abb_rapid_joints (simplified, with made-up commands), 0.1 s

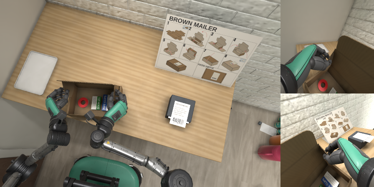R joints 76 36 -79 118 9 -93 147, 572 -61 1031, 71 40 -58, 54 -84 9, 0, tips 19 43 123, 22 59 127, 5 54 126, -12 46 120, -27 50 110. L joints 30 15 -35 126 -33 -101 109, 535 147 1034, 79 -15 -59, -28 -95 -13, 0, tips 21 -44 123, 21 -62 127, 3 -53 126, -13 -49 122, -27 -51 109. Torso joints 258. Base. Camera 381 -216 1874, 25 5 -97, 21 -98 0
T_ROB_R: MoveAbsJ [75.9,36.5,-79.1,117.8,8.6,-93.3,147.2], v10, fine, tool0;
T_ROB_R: g_MoveTo 0.0;
T_ROB_R: Set_thumb [18.9,42.7,122.8];
T_ROB_R: Set_index [21.6,58.9,126.8];
T_ROB_R: Set_middle [4.7,54.0,125.7];
T_ROB_R: Set_ring [-12.1,46.0,120.0];
T_ROB_R: Set_little [-27.3,50.2,109.5];
T_ROB_L: MoveAbsJ [29.7,15.2,-34.8,125.6,-33.3,-101.0,108.8], v10, fine, tool0;
T_ROB_L: g_MoveTo 0.0;
T_ROB_L: Set_thumb [20.9,-44.4,122.7];
T_ROB_L: Set_index [21.3,-61.7,126.8];
T_ROB_L: Set_middle [2.9,-53.3,126.1];
T_ROB_L: Set_ring [-12.8,-49.1,121.7];
T_ROB_L: Set_little [-27.4,-51.2,109.2];
Set_torso [257.6];
Set_base [0.0,0.0,0.0];

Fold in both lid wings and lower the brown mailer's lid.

T_ROB_R: MoveAbsJ [73.5,37.7,-81.1,120.3,3.9,-92.3,149.9], v150, fine, tool0;
T_ROB_R: Set_thumb [18.4,62.0,113.3];
T_ROB_R: Set_index [20.1,40.1,119.8];
T_ROB_R: Set_middle [4.9,46.6,122.1];
T_ROB_R: Set_ring [-12.0,45.6,119.8];
T_ROB_R: Set_little [-27.1,51.0,109.5];
T_ROB_L: MoveAbsJ [25.8,17.1,-36.8,127.6,-35.7,-98.1,112.0], v200, fine, tool0;
T_ROB_L: Set_thumb [19.3,-63.2,113.7];
T_ROB_L: Set_index [20.5,-43.0,120.3];
T_ROB_L: Set_middle [4.4,-44.9,122.0];
T_ROB_L: Set_ring [-12.8,-49.0,121.7];
T_ROB_L: Set_little [-27.4,-51.3,109.1];
Set_base [0.3,0.0,0.0];
